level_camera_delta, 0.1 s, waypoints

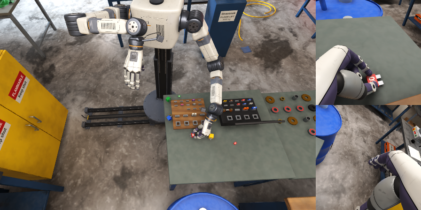R -111 639 525, 0 100 0, -22 0 -98, 96, tips 15 -12 123, 21 106 124, 4 106 125, -13 107 122, -28 104 102. L 204 1119 418, -64 76 -5, -8 0 100, 3, tips 17 -36 125, 15 -64 126, 6 -43 74, -10 -41 66, -21 -39 59. Base. Camera 2019, -3 86 50, 100 4 0

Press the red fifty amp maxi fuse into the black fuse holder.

R499501499500500500500 L500501499500500500497t500484494i502516495m500500497r500500497l500500498 B500500500
